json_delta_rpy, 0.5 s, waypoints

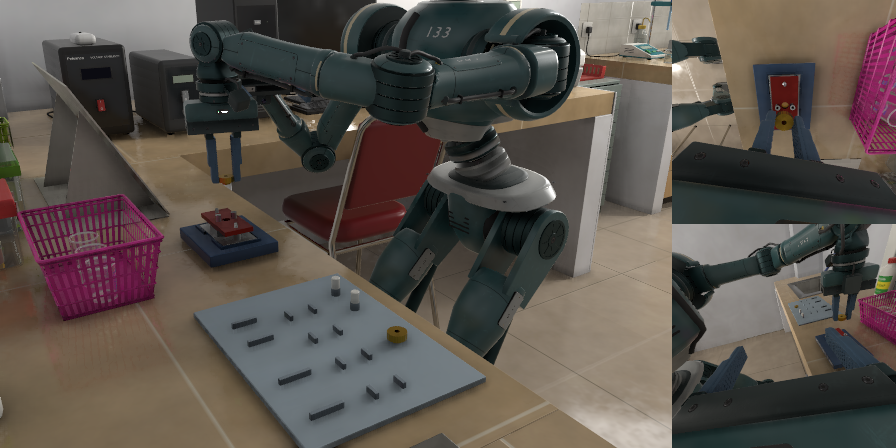R 338 -153 215, 12 97 -20, 99 -12 3, 110. L 522 13 131, 0 1 -100, 96 -26 0, 24. Base. Camera 890 946 421, -49 -79 -36, -85 53 -1

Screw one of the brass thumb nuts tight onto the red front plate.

{"right": {"position": {"x": 0.0, "y": -0.3, "z": -0.1}}, "left": {"position": {"x": -0.6, "y": -49.2, "z": -24.6}, "rotation": {"roll": -0.4, "pitch": 0.0, "yaw": 4.7}, "grip": 0.15}}
